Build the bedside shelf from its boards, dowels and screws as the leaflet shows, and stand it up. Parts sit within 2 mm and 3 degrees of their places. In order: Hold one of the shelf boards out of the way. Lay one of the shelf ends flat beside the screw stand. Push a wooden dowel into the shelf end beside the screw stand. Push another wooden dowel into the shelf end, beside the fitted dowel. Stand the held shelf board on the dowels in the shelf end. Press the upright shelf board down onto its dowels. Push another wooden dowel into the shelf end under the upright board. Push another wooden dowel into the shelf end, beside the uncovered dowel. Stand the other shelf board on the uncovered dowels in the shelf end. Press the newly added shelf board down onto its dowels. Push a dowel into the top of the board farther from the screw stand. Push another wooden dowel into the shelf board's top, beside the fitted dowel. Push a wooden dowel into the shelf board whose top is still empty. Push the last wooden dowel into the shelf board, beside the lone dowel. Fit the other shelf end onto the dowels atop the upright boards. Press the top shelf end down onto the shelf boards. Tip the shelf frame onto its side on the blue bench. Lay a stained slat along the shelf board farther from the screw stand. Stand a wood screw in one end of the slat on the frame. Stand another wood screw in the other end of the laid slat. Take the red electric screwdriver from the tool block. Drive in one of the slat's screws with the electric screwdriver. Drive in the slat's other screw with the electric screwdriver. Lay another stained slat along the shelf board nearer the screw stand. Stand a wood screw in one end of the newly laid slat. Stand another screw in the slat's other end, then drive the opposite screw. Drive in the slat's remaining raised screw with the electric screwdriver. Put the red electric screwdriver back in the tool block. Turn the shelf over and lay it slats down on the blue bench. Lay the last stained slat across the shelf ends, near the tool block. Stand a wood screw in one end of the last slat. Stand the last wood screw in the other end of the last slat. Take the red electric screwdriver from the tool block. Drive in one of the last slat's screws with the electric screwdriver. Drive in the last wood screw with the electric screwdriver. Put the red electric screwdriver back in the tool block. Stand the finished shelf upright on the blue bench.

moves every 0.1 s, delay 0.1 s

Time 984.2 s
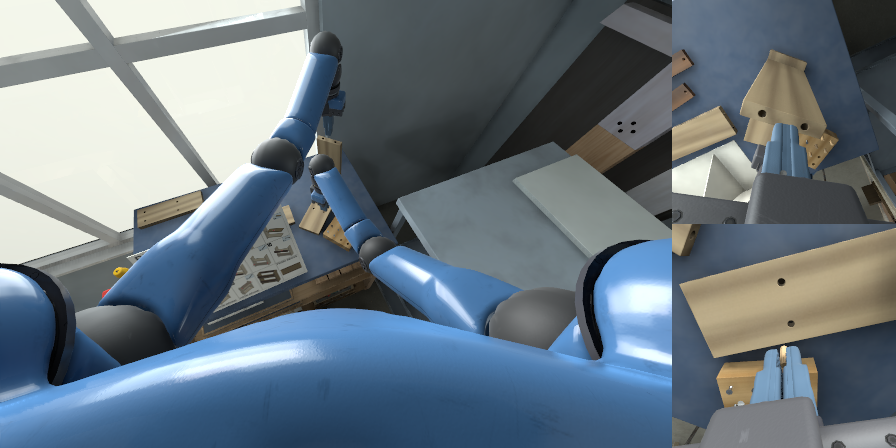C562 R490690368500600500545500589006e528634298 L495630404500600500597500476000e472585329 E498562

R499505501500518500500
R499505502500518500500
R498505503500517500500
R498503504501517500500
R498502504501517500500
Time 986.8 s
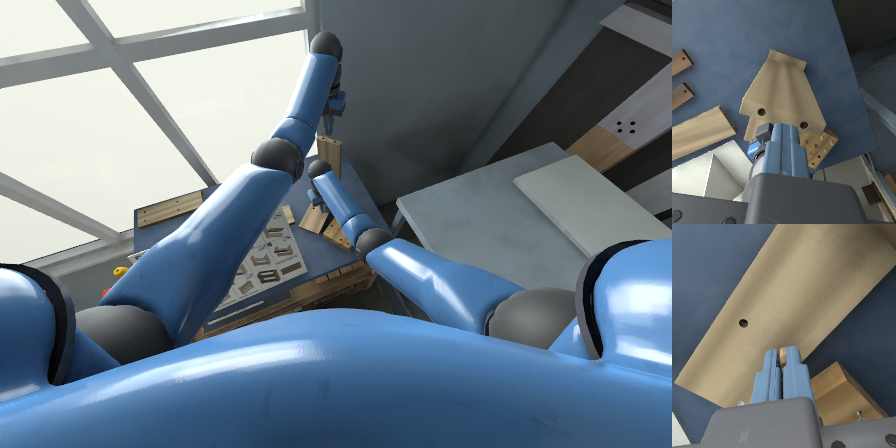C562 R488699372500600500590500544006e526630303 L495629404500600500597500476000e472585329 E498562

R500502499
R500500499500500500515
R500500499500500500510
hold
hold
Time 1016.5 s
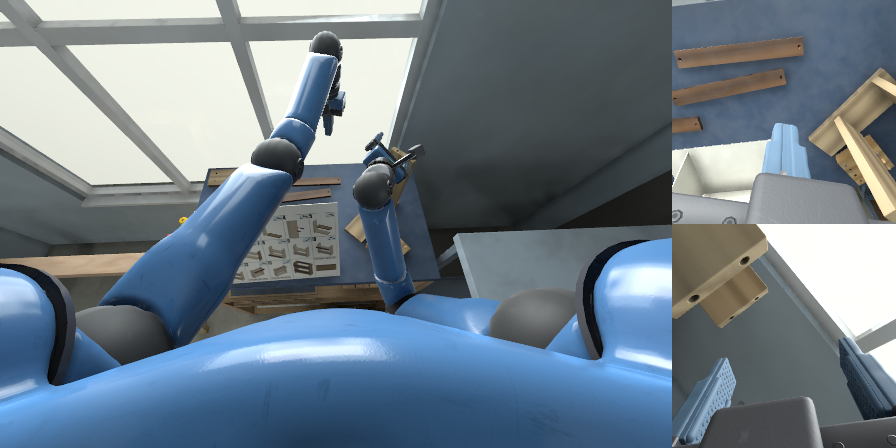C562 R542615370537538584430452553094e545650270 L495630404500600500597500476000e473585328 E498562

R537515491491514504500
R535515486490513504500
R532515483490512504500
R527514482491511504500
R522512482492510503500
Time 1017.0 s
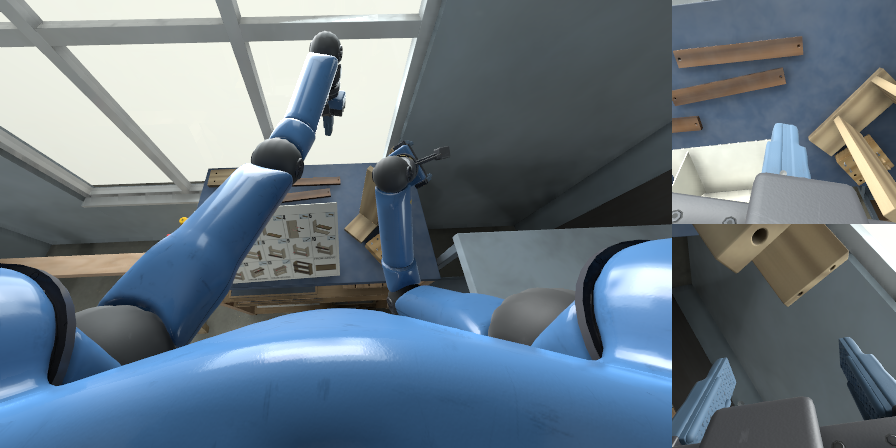C562 R562623365553555565451458576094e547649274 L495630404500600500597500476000e472585329 E498562

R518509484494508503500
R510505491496505502500
R503501497
hold
hold
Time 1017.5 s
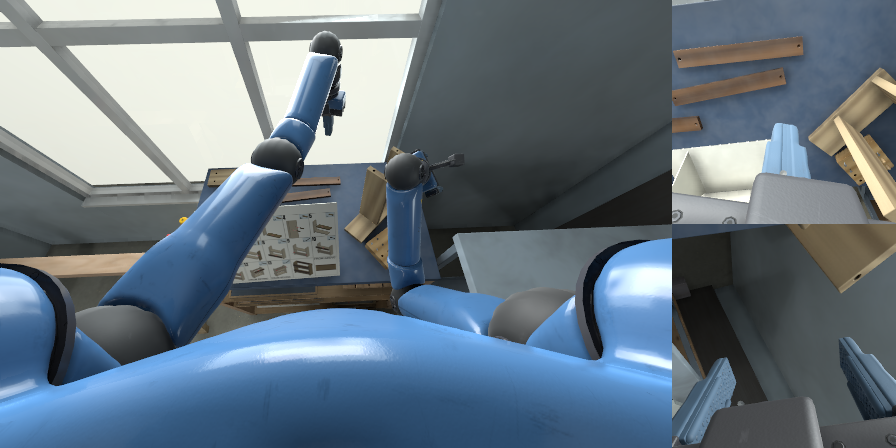C562 R570628359557563552462464585094e548649275 L495630404500600500597500476000e472585329 E498562

B499500500
B492497500
B480492501
B467487501
B457483501
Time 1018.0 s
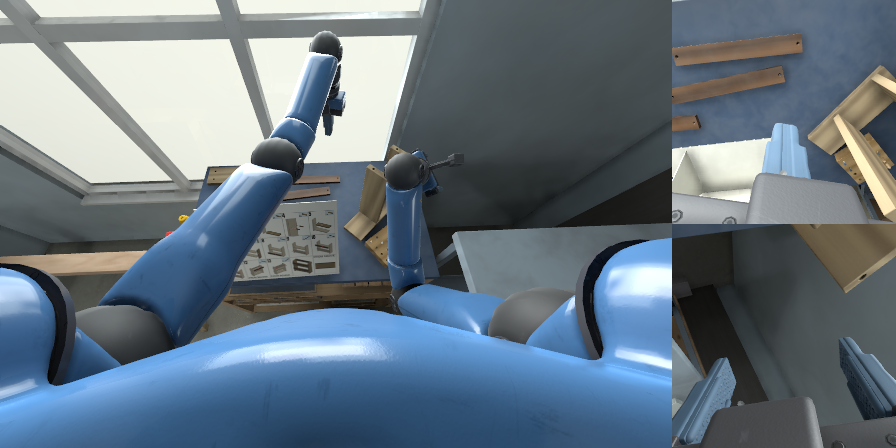C563 R570628358558563552462465586094e549649272 L496631403500600499597499476000e473585326 E498562

B452481501
B453482501
B459484500
B469488500
B482493501
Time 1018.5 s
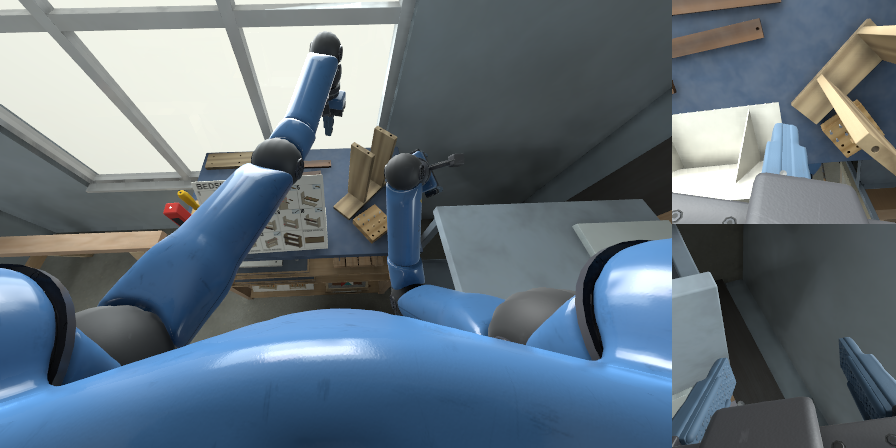C562 R569627360557563553462463585094e547649278 L495629405500600501597500476000e471585331 E498562

hold
hold
hold
hold
hold
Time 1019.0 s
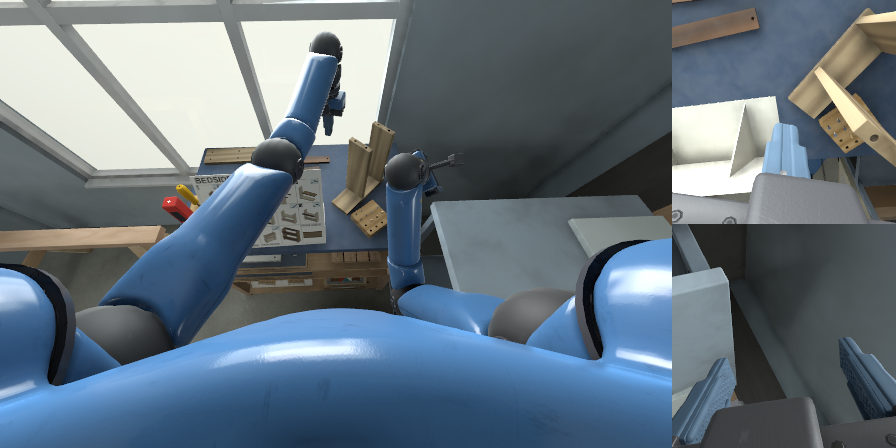C562 R570628358557563552462464585094e549649274 L495630403500600500597500476000e473585327 E498562

hold
hold
hold
hold
hold
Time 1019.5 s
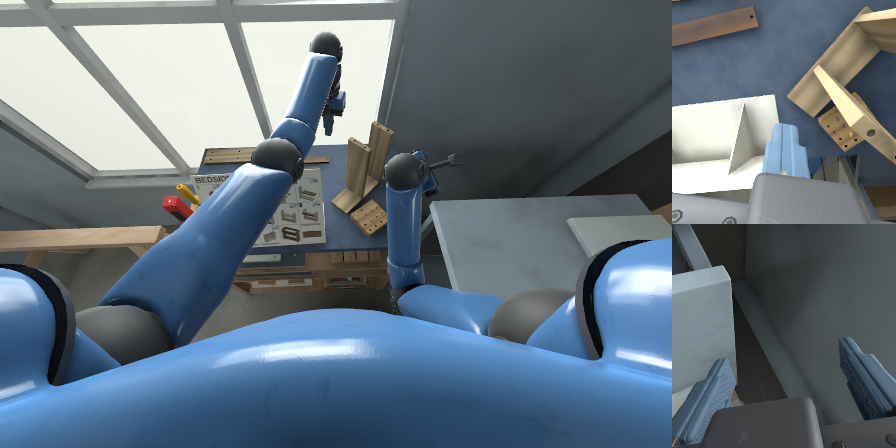C562 R570627359557563552462464585094e548649276 L495629404500600500597500476000e472585329 E498562

L512499498503505499500
L526498495505509498500
L534499492506512497500
L536499493507513497500
L535500494507513497500
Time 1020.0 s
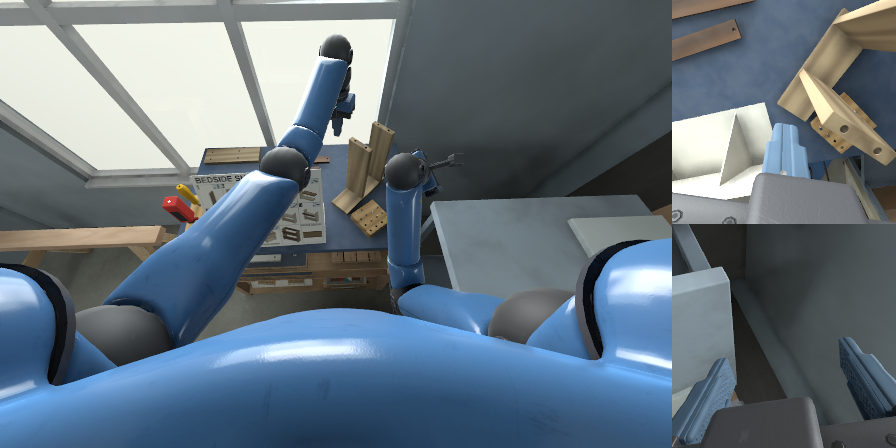C562 R570627359557563552462464585094e548649275 L507629402504600507593499462000e478592325 E498562

L533499495507512497500
L529500495506511497500
L524499496505509497500
L514499497503505498500
hold
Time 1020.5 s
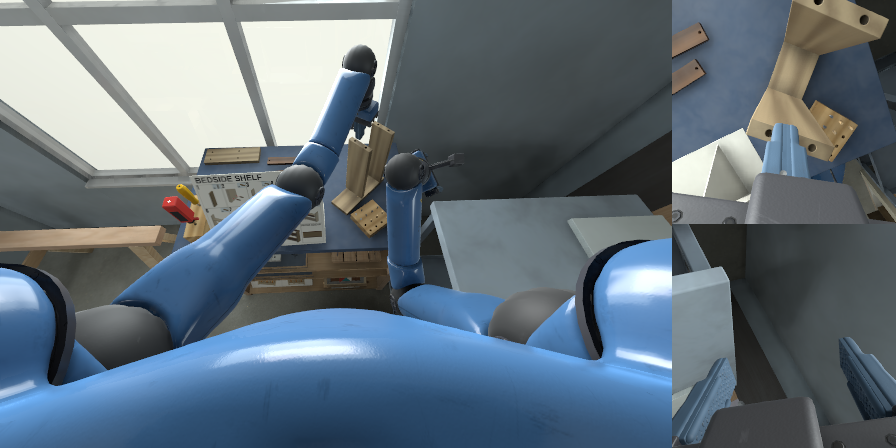C562 R570627359557563552462464585094e548649275 L522629399511598516583500445000e483596321 E498562

L500500500500500500500
hold
L500501500
L500508499
L501516499
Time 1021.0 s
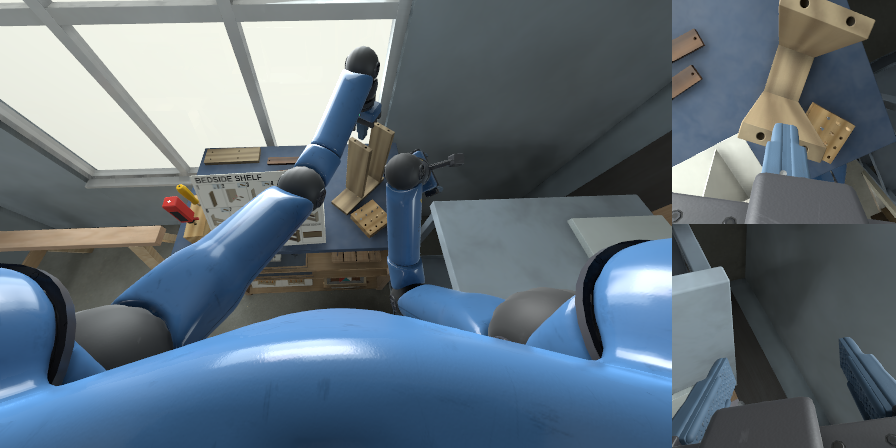C562 R570627359557563552462464585094e548649275 L523629399512598517583500444000e483596320 E498562

L501517499
L500514500
L499517501
L499522501
L500527502
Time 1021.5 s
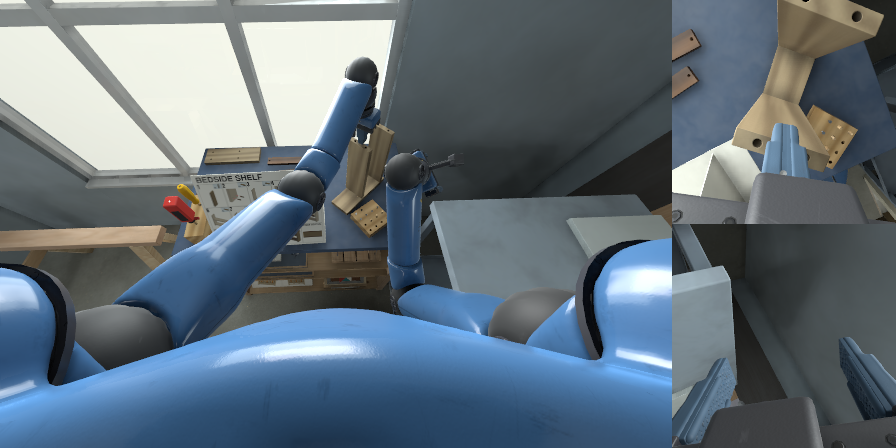C562 R570627359557563552462464585094e549649276 L523634401512598518583500444000e483598321 E498562

L499531503
L497530504
L497529504
L500529502
L503529499
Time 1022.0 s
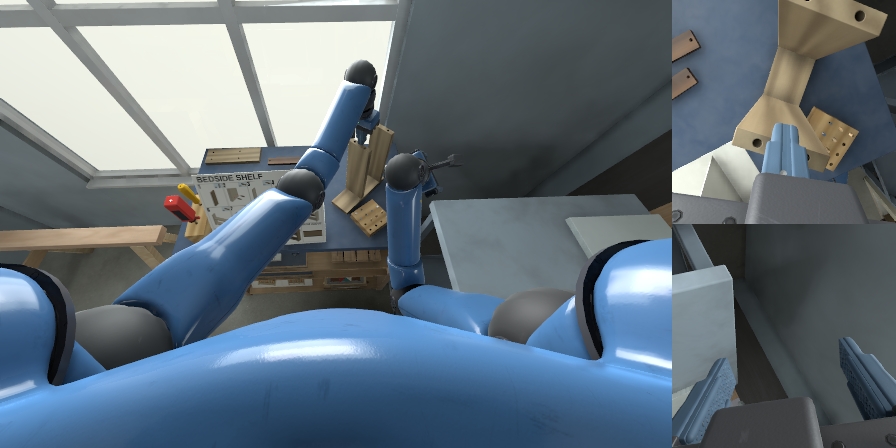C562 R570627360557563553462464585094e549649277 L523635402513597519583500444000e483597323 E498562

L499529502
L496529505
L499529502
L503529499
L500529502
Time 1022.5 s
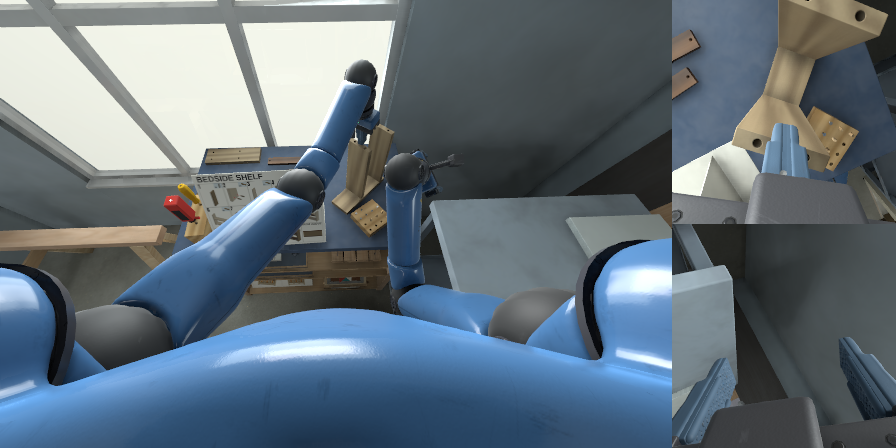C562 R570627360557563553462464585094e549649277 L523635402512597519583500444000e483598323 E498562

L496529505
L499529502
L503529499
L500530502
L496530505
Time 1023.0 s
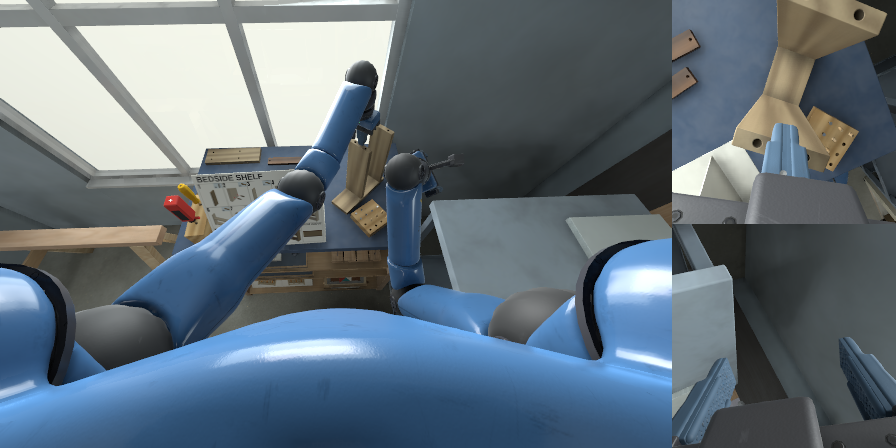C562 R570627360557563553462464585094e549649277 L524635402512597519583501444000e483598322 E498562

L499530502
L503530499
L500530502
L496530505
L499530502
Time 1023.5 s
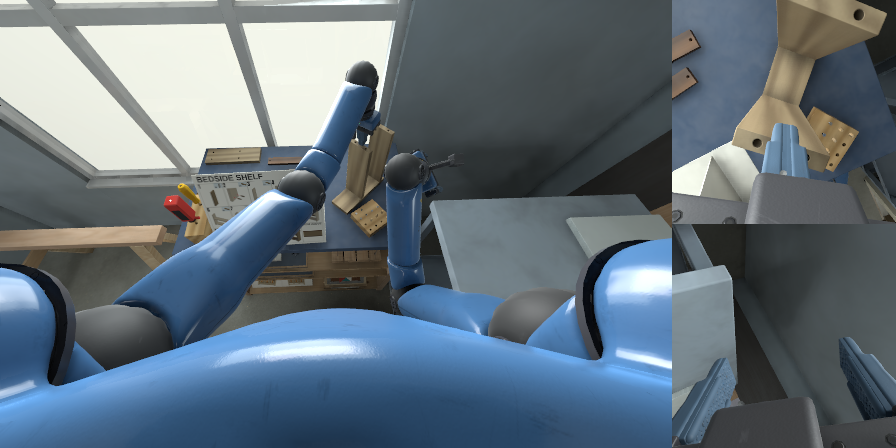C562 R570627360557563553462464585094e549649277 L524636402512597519583501444000e483598322 E498562

L503530499
L500530502
L496530505
L499530502
L503530499
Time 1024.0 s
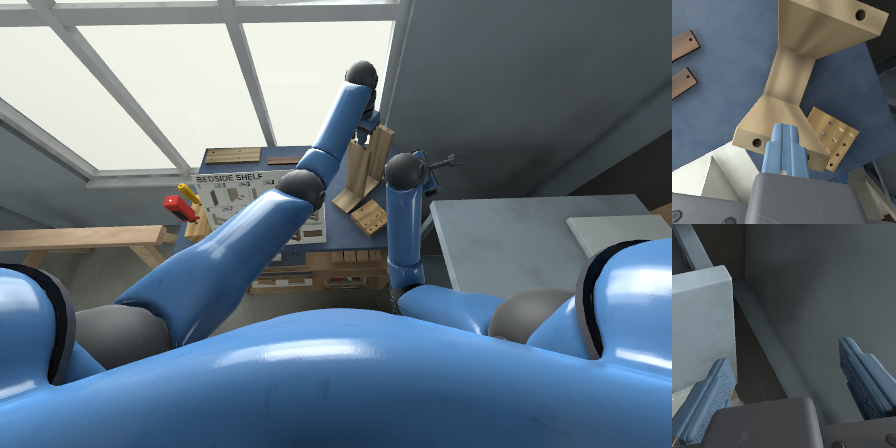C562 R570627360557563553462464585094e549649277 L524636402512597519583500444000e483598322 E498562

L500530502
L496530505
L499530502
L503530499
L500530502
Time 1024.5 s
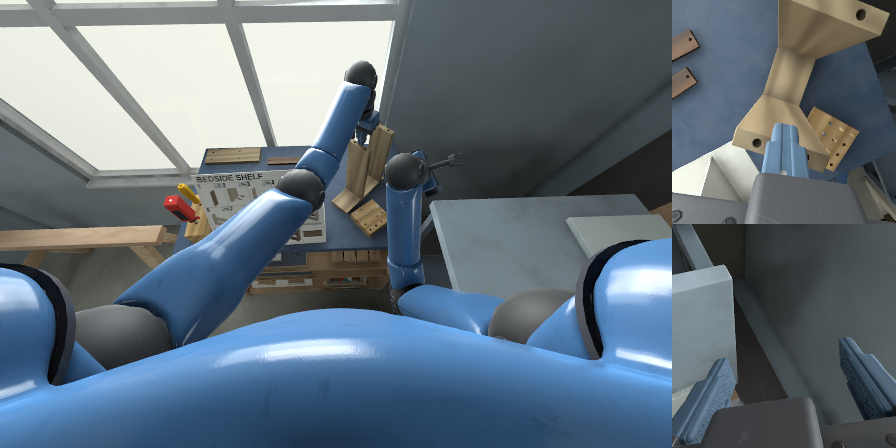C562 R570627360557563553462464585094e549649277 L523636402512597519583500444000e483598322 E498562

L496530505
L499530502
L503530499
L500530502
L496530505
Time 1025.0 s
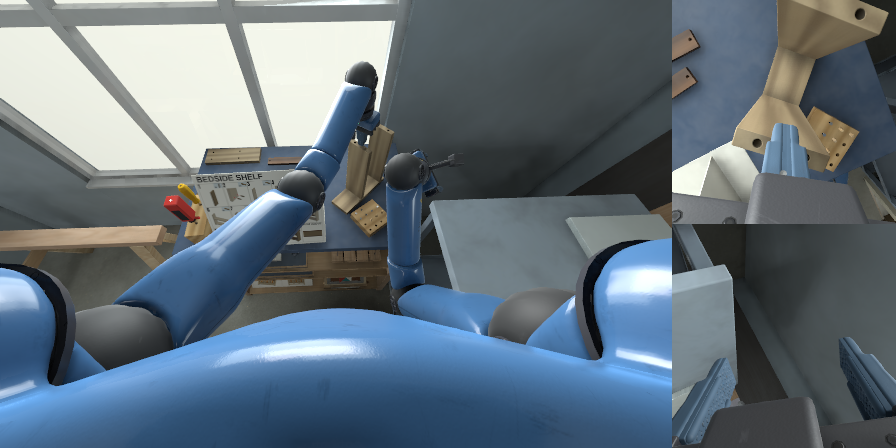C562 R570627360557563553462464585094e549649277 L524636402512597519583501444000e483598322 E498562

L499530502
L503529499
L502529500
L499529503
hold
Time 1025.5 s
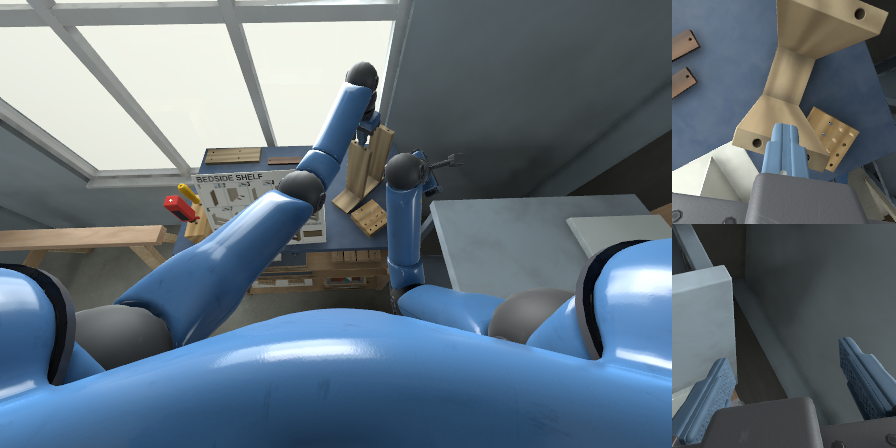C562 R570627360557563553462464585094e549649277 L524636401512597519583501444000e483598322 E498562

hold
hold
hold
L498527504
L497526505
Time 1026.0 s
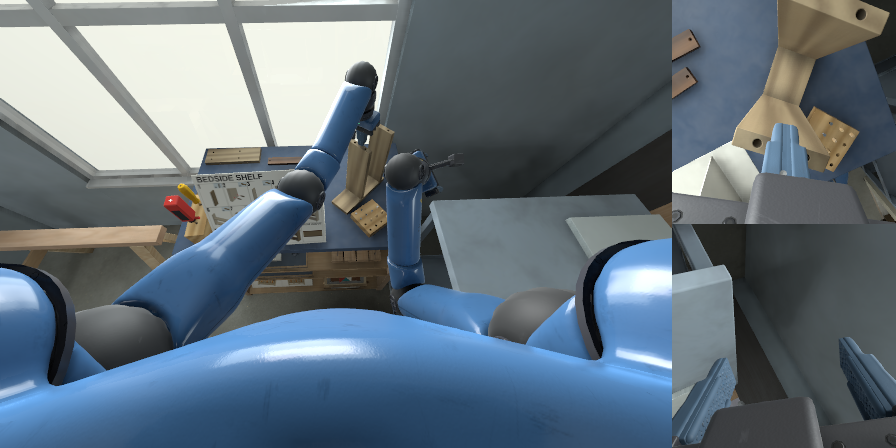C562 R570627360557563553462464585094e549649277 L524636402512597519583500444000e483598322 E498562

L500525502
L502525499
L500525502
L497526505
L499526502
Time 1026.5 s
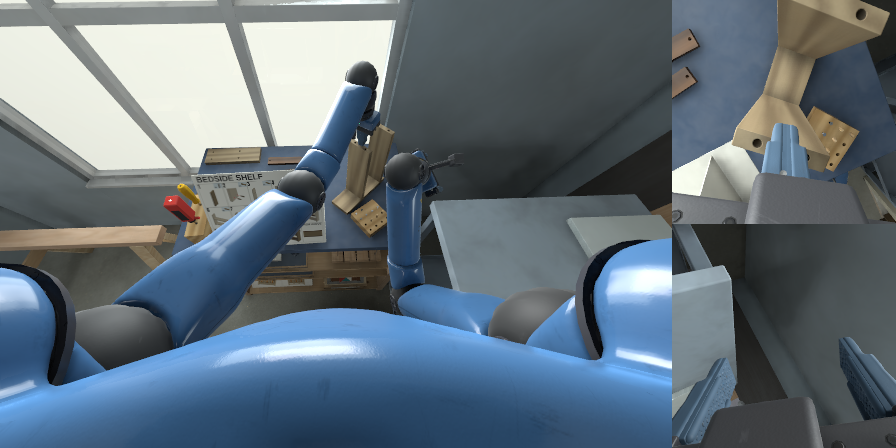C562 R570627359557563552462464585094e549649277 L524636401512598518583500444000e483598322 E498562

L502526499
L500526502
L497526505
L499526502
L502526499
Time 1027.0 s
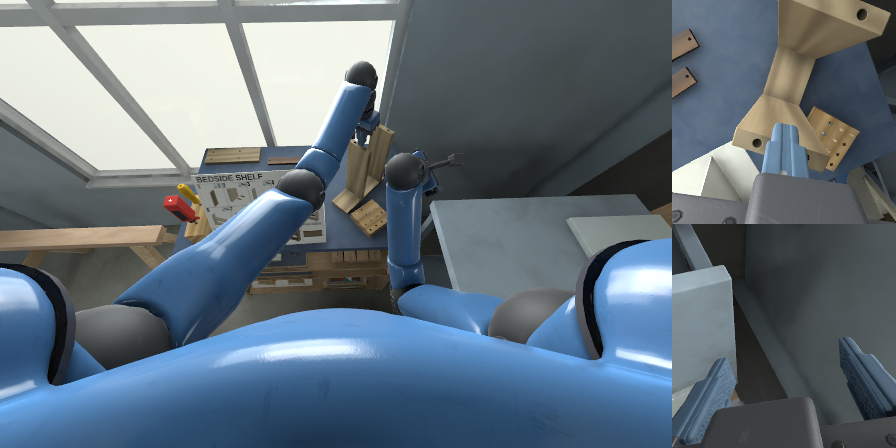C562 R570627360557563553462464585094e549649277 L523636402512598518583500444000e483598322 E498562

L500526502
L497526505
L499527502
L502527499
L500527502
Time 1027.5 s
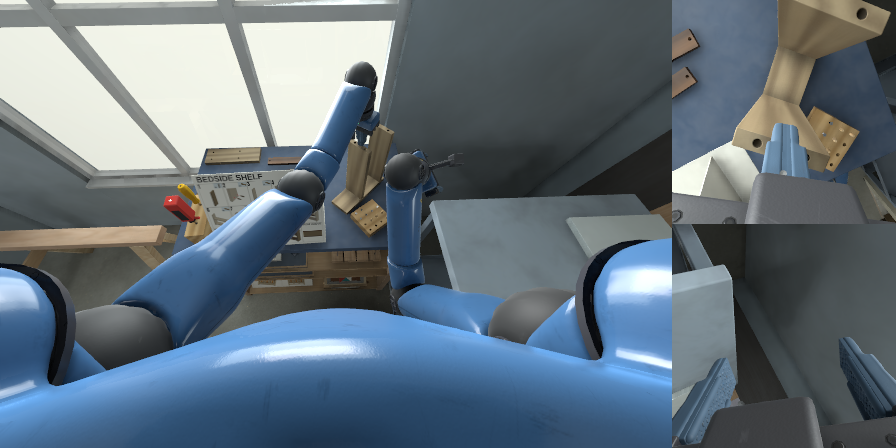C562 R570627360557563553462464585094e549649277 L523636402512597519583500444000e483598322 E498562

L497527505
L499527502
L502527499
L500527502
L497527505
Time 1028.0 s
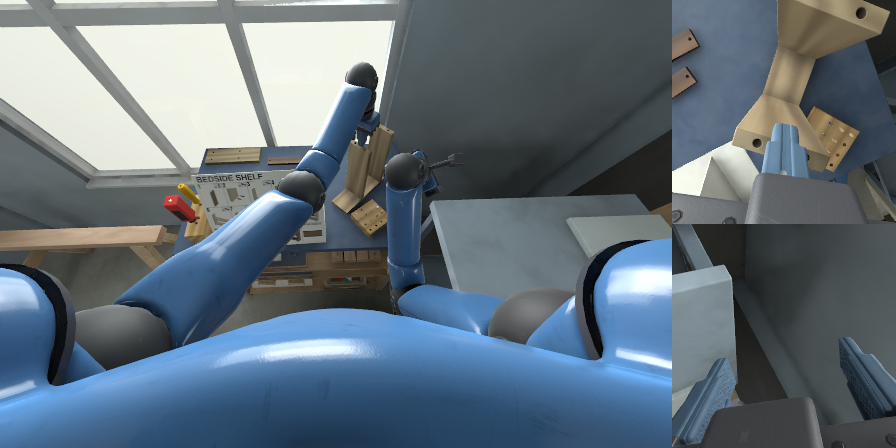C562 R570627359557563553462464585094e549649277 L524636401512597519583501444000e483598322 E498562

L499527502
L502528499
L500528502
L497528505
L499528502
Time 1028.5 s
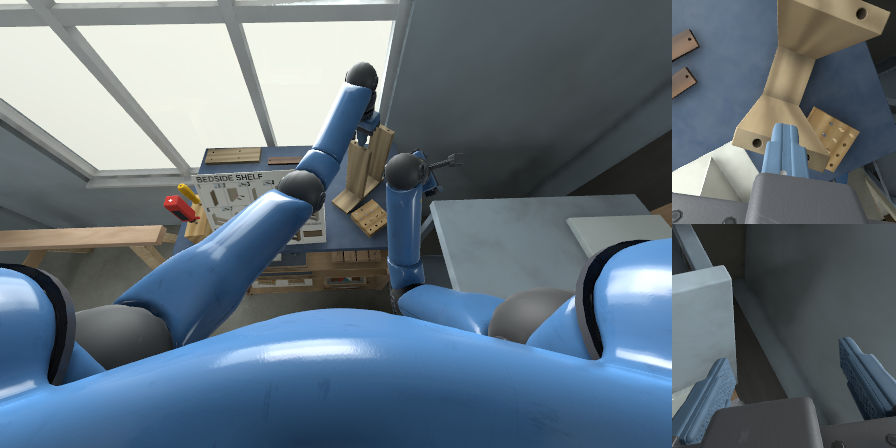C562 R570627360557563553462464585094e549649277 L524636402512597519583500444000e483598322 E498562

L502528499
L500528502
L497528505
L499527502
L502527499
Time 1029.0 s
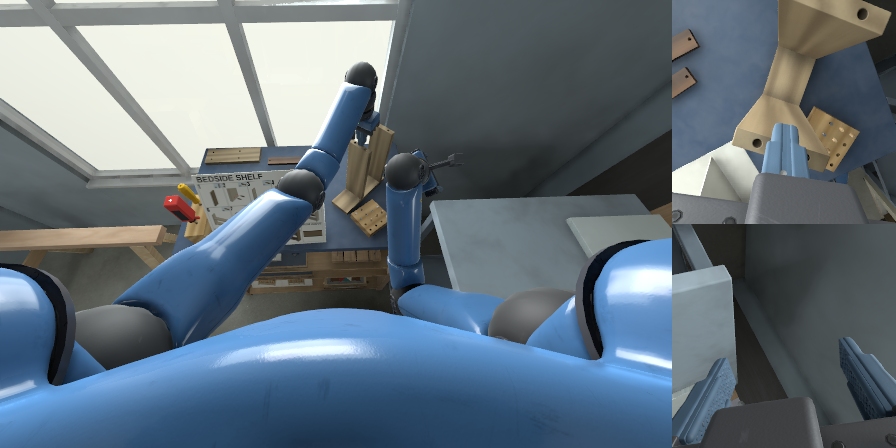C562 R570627360557563553462464585094e549649277 L523636402512597519583500444000e483598322 E498562

L500527502
L497527505
L499527502
L502527499
L500527502
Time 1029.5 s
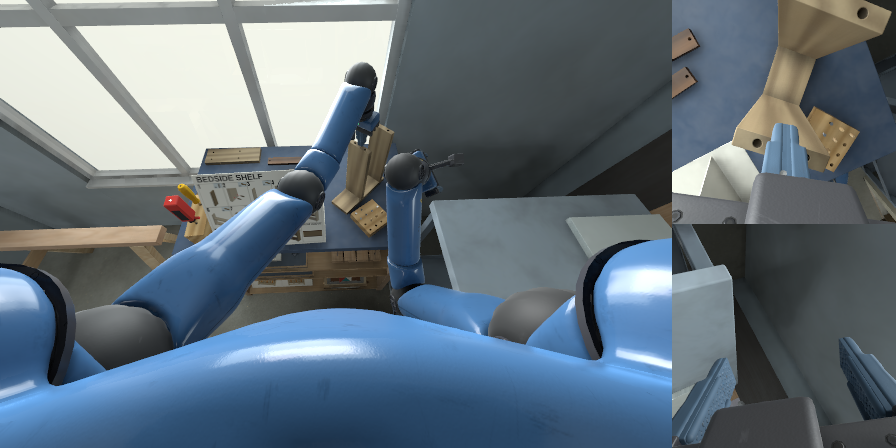C562 R570627360557563553462464585094e549649277 L523636402512597519583500444000e483598322 E498562

L497527505
L499527502
L502527499
L502527500
L500527502
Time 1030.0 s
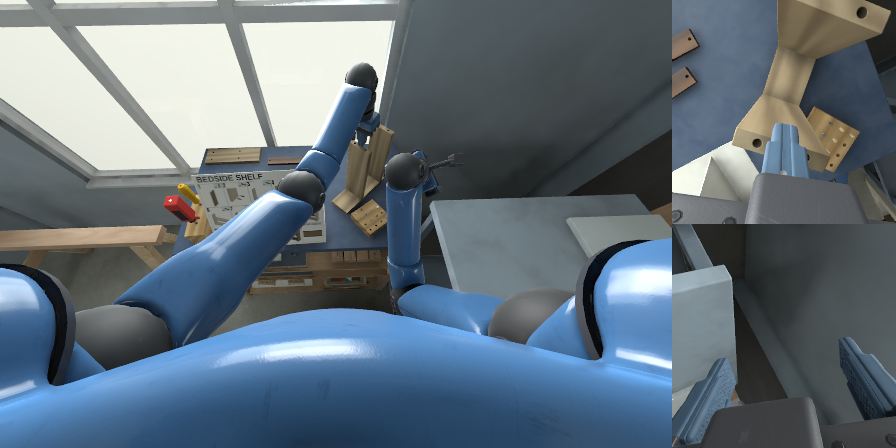C562 R570627359557563553462464585094e549649277 L524637401512597519583501444000e483598322 E498562

L499527503
hold
hold
hold
L497525504
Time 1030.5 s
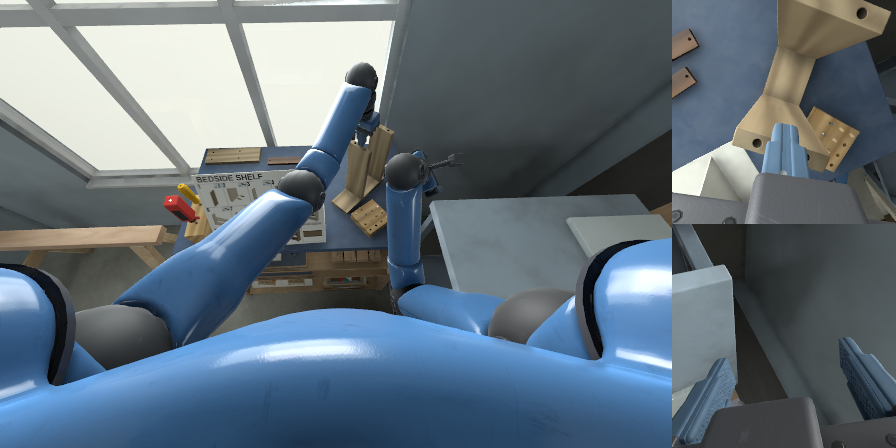C562 R570627360557563553462464585094e549649277 L524637402512597519583500444000e483598322 E498562

L496523505
L500523502
L503524499
L500524502
L497525504
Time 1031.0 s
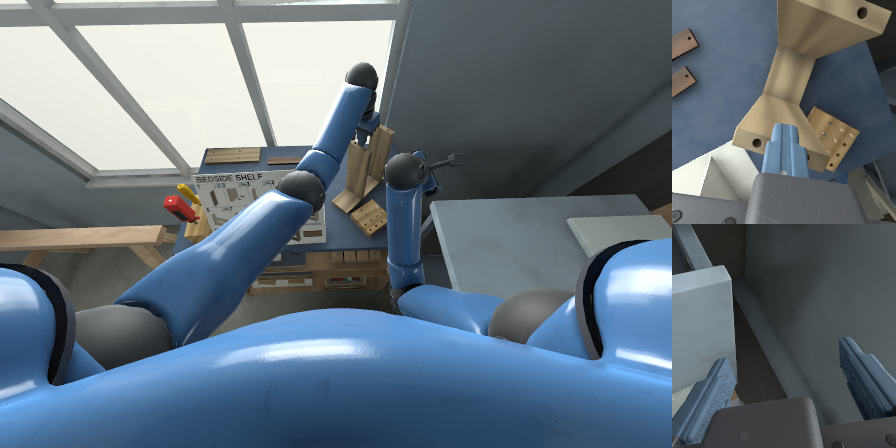C562 R570627359557563552462464585094e549649277 L524637401512598518583500444000e483598321 E498562

L499525502
L502526500
L500526502
L497526504
L499527502
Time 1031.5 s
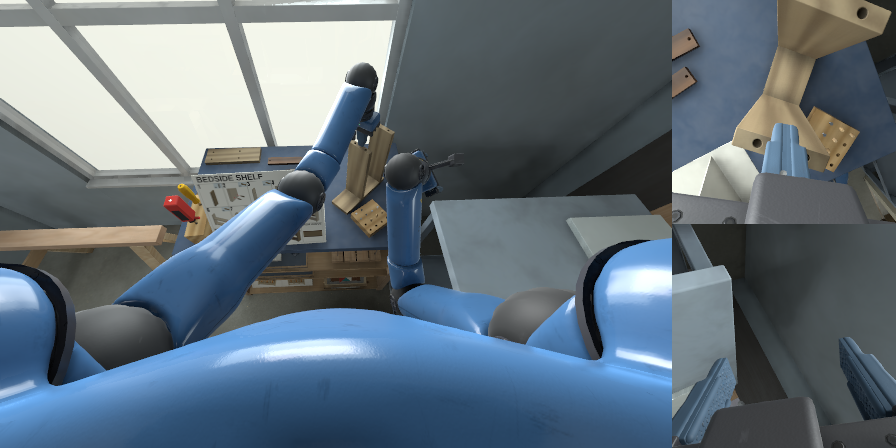C562 R570627359557563553462464585094e549649277 L524637401512597519583500444000e483598322 E498562

L502526499
L502526500
L500526502
L499526502
hold
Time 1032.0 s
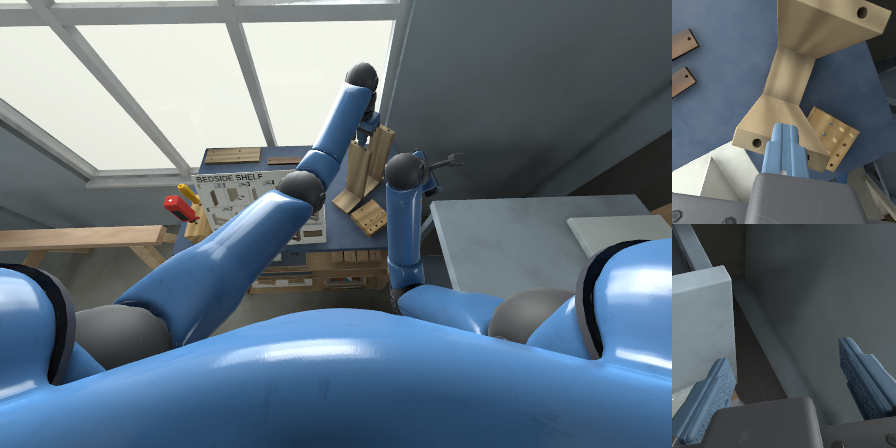C562 R570627360557563553462464585094e549649277 L524637401512597519583500444000e483598322 E498562

hold
hold
L498524504
L497523505
L500523502
L502523500
